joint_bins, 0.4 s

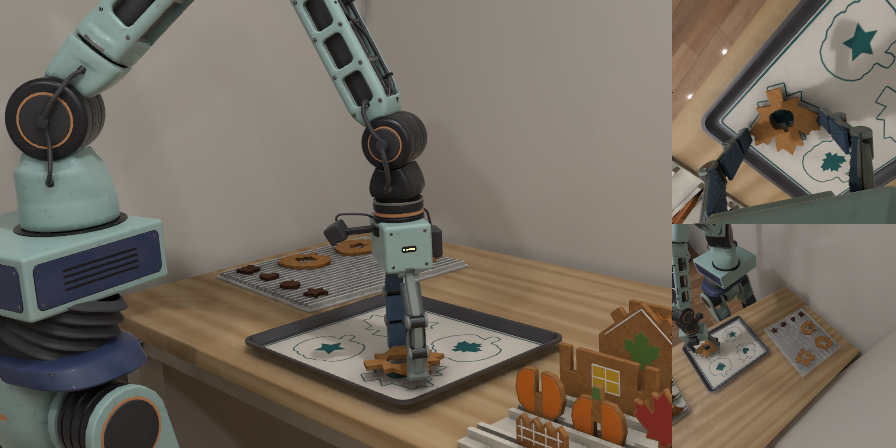R joints 53 41 -11 114 17 26 -34, 238 -390 872, 0 0 -100, 68 74 0, 106. Torso joints 428. Base. Camera -763 -1098 1335, 76 61 -23, 62 -79 -7

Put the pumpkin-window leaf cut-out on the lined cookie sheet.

128 133 129 128 130 123 130 196 128 128 128 128
